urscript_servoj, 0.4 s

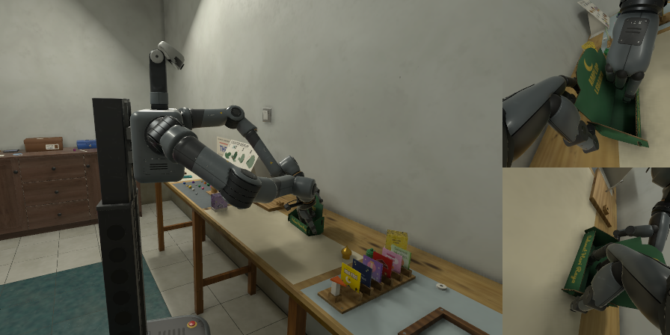R joints 44 51 -60 96 68 -43 -44, 622 -125 27, 38 -13 -92, 10 99 -9, 45, tips 17 4 124, 27 87 126, 6 43 70, -13 41 62. L joints 95 32 -129 77 56 6 68, 668 -13 62, -1 -18 -98, -70 70 -12, 31, tips 17 -14 109, 27 -79 110, 6 -44 75, -13 -40 66. Torso joints 665. Base. Camera 110 -1161 518, 24 95 -21, 97 -24 2
servoj([0.7724, 0.8945, -1.0430, 1.6814, 1.1801, -0.7451, -0.7681]) # right
rq_move(136) # right
set_thumb([0.017, 0.004, 0.124]) # right
set_index([0.027, 0.087, 0.126]) # right
set_middle([0.006, 0.043, 0.070]) # right
set_ring([-0.013, 0.041, 0.062]) # right
servoj([1.6498, 0.5619, -2.2535, 1.3401, 0.9825, 0.1129, 1.1936]) # left
rq_move(172) # left
set_thumb([0.017, -0.014, 0.109]) # left
set_index([0.027, -0.079, 0.110]) # left
set_middle([0.006, -0.044, 0.075]) # left
set_ring([-0.013, -0.040, 0.066]) # left
set_torso([0.665])
set_base([0.000, 0.000, 0.0000])

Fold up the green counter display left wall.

servoj([0.7728, 0.8914, -1.0453, 1.6772, 1.1786, -0.7460, -0.7673]) # right
rq_move(78) # right
set_thumb([0.017, -0.008, 0.123]) # right
set_index([0.029, 0.107, 0.123]) # right
set_middle([0.006, 0.044, 0.075]) # right
set_ring([-0.013, 0.040, 0.067]) # right
servoj([1.6412, 0.5631, -2.2407, 1.3405, 0.9801, 0.1033, 1.1888]) # left
rq_move(175) # left
set_thumb([0.020, -0.015, 0.109]) # left
set_index([0.027, -0.079, 0.111]) # left
set_ring([-0.013, -0.040, 0.067]) # left
